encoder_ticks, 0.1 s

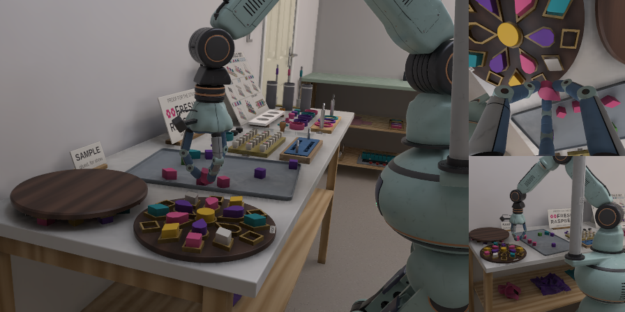R joints -41 34 100 -8 41 85, 371 339 77, 0 -1 -100, 79 -62 0, 23, tips 0 -20 146, 17 9 146, -17 9 146. Torso joints 280. Base. Camera -58 1112 365, 41 -87 -27, -89 -44 5
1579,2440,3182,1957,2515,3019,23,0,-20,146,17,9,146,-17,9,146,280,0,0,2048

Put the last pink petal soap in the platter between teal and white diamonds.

1517,2440,3192,1954,2507,3004,8,0,-16,145,10,6,144,-11,6,143,280,0,0,2048
